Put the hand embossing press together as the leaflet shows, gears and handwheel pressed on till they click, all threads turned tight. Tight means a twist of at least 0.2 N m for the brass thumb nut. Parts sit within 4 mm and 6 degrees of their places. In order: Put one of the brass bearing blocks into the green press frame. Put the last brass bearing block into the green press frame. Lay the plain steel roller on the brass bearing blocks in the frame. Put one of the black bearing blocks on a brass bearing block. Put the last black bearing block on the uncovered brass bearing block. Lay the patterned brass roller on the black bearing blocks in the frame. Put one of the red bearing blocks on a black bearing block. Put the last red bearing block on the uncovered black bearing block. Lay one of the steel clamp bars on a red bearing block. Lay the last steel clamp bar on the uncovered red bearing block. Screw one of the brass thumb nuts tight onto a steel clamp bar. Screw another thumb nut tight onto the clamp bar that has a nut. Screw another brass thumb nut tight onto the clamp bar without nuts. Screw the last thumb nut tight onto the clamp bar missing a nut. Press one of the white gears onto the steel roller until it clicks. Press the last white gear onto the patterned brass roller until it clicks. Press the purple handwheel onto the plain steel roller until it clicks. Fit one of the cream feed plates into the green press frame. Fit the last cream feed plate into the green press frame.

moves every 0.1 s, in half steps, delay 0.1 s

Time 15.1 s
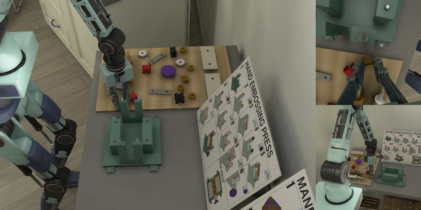C549 R462751471500600500410500457021e419606487

hold
hold
R500472500500494500500
R500442500500486500500
R499416498500476500500
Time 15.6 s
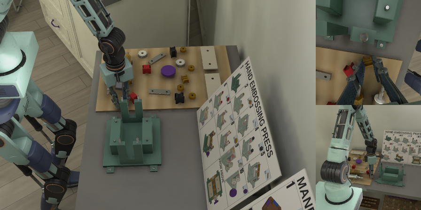C549 R462747471500600500411500454021e414603487

R500404497500468500500
R502398493500464500500
R504400486500462500500
R508414464500462500500
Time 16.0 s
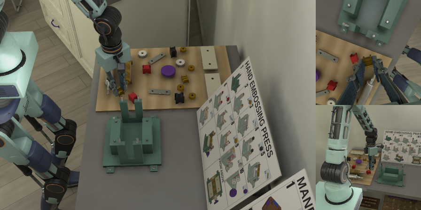C549 R462726470501600500425500434021e399594487

R513434438501462502500
R518462418501464502500
R521482405500464500500
R520494398499462498500
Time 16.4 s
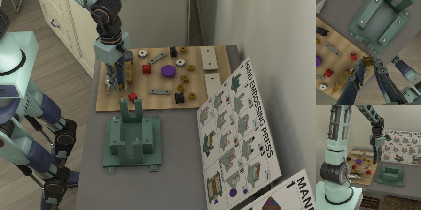C549 R465713456500600501446501416021e398594481

R521496397497462500500
R521496399497464500500
R521498399499464498500
R518500399499462498500
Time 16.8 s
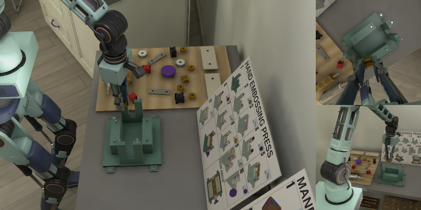C549 R469712433500600500472500404021e405599471

R518506402499464498500
R517518422499470498500
R512530441499476498500
R506536468499486498500
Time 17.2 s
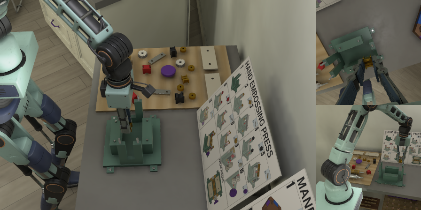C549 R473715414500600501496501400021e410606460

R502534490
R501522502
R500506503
hold
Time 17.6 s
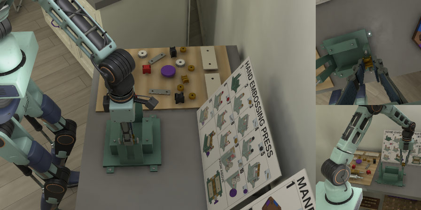C549 R473721412501600500500500400021e412608459

hold
R499504498498500501500
R497508497
R497508500498500501500
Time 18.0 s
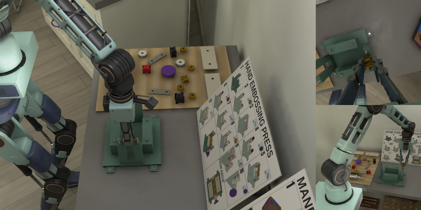C549 R473721411500600499500499400021e412608459

R499508498
R500510500
R500512500
hold
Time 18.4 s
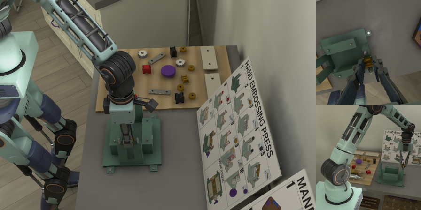C549 R473723411500600499500499400021e413609459

hold
R500502500
R500494500
hold
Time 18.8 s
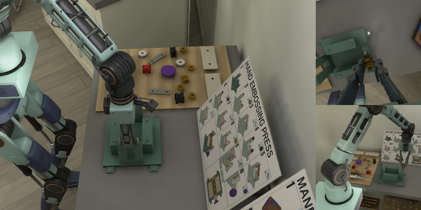C549 R473723411500600499500499400021e413609459

hold
R501500502
R501504502
R500508500
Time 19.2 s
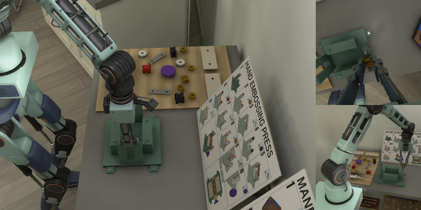C549 R473723411500600499500499400021e413609459

R500512500
hold
hold
hold
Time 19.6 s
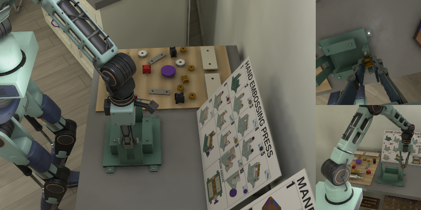C549 R473724411500600499500499400021e413609458

hold
R500516500
R500532500
R500542500
R500546500
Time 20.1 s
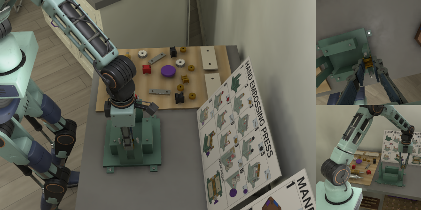C549 R473729411500600499500499400021e415611457

R500550500
R500550500
R500542500
R500534500
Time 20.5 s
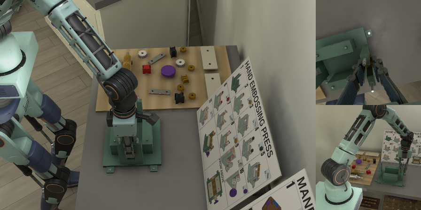C549 R473739411500600499500499400021e419616454

R500520500
R500510500500500500510
R500502500500500500508
hold
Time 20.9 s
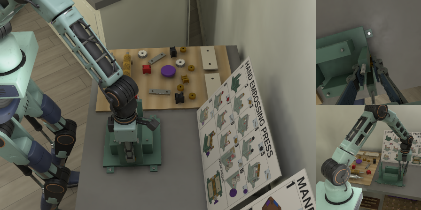C549 R473743411500600499500499400025e420617454

hold
hold
hold
R500470500
R500438500
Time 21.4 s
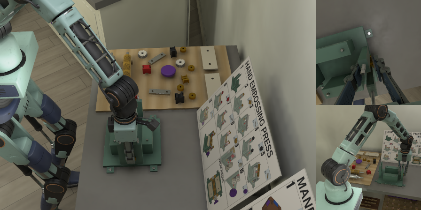C549 R473741411500600499500499400030e419616454

R498414501
R500404503
R505402509500504500500
R513412524500512500504
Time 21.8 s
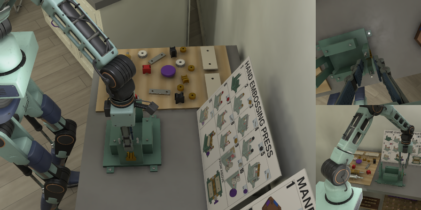C549 R473721412500600499499499400030e412608460

R529448554501524502500
R544490581501534502500
R550516594501536502500
R550524594500538500500
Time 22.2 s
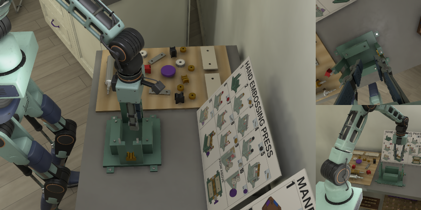C549 R482715427500600499477499403034e414606468

R548526591500538500500
R548528594500538500500
R548526591502538499500
R548526591502538499500
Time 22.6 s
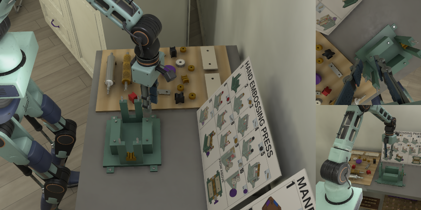C549 R492721448500600499450499413034e421609477

R548528591500538500500
R548530591500536500500
R549530590502538499500
R548532591502538499500
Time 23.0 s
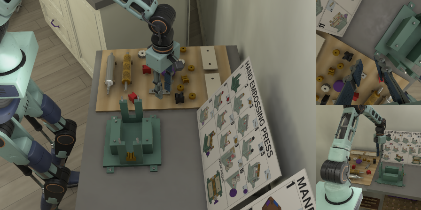C549 R503727467499600500428499431034e429615487

R548532591499538498500
R548530591499538498500
R546530590502536499500
R544532584502534499500
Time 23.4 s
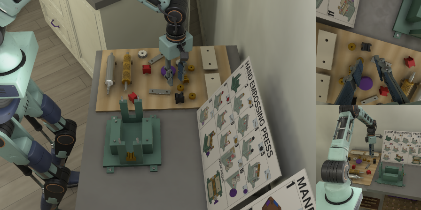C549 R513734488499600500411499454034e436625498

R540532574500532497500
R533532562502528499500
R523532541502522499500
R515530524500514500500
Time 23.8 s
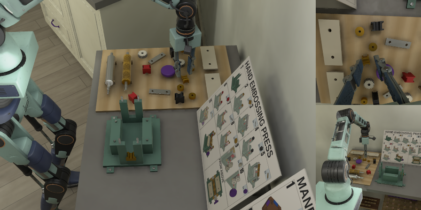C549 R521741501500600500404500473034e441635505

R506516513500508500500
hold
R499500498
hold
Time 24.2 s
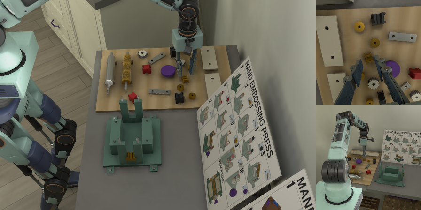C549 R521744502499600500403499477034e442637506

hold
hold
R500508500
R497518500
R497526500
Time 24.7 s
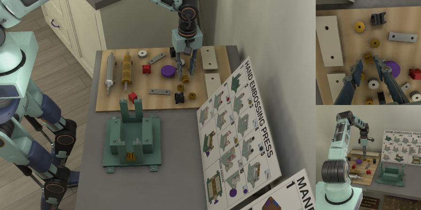C549 R521745502500600500403500477034e442638506

R500526500
R500522500
R500516500
R500512500
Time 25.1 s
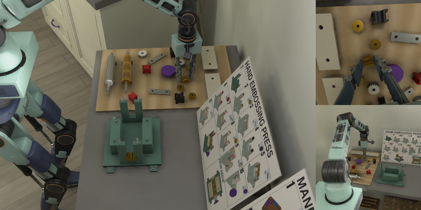C549 R521750502499600500403499477034e444640507

hold
R500502500
R500500500500500497476
hold
